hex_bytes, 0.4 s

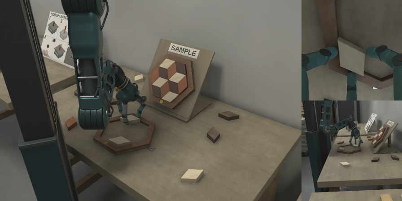R -119 709 1064, 0 100 0, -95 0 -31, 56, tips 0 -37 152, 32 18 152, -31 18 152. Base. Camera 747, -2 51 86, 100 4 0

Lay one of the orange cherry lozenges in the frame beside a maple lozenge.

80080074F8008008009AB80080080080D802801800800800800800800
